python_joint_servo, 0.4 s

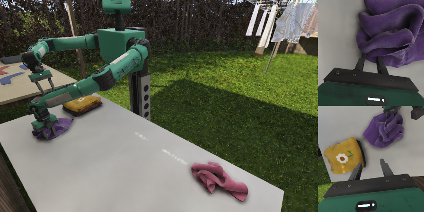R joints 87 32 -90 93 98 -80 -31, 604 -90 1006, -9 22 -97, 100 2 -9, 55. L joints 78 16 -102 58 88 -70 -37, 721 119 816, 0 0 -100, -98 -17 0, 34. Torso joints 680. Base. Camera 901 1078 1461, -68 -55 -49, -64 77 3
right.servo_j([1.512, 0.565, -1.563, 1.622, 1.706, -1.400, -0.544])
right.gripper.move(0.055)
left.servo_j([1.353, 0.285, -1.783, 1.011, 1.532, -1.229, -0.641])
left.gripper.move(0.034)
torso.move(0.680)
base.move(0.000, 0.000, 0.000)

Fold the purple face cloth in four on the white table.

right.servo_j([1.511, 0.565, -1.563, 1.620, 1.707, -1.401, -0.545])
left.servo_j([1.349, 0.289, -1.785, 1.025, 1.526, -1.226, -0.630])
left.gripper.move(0.019)
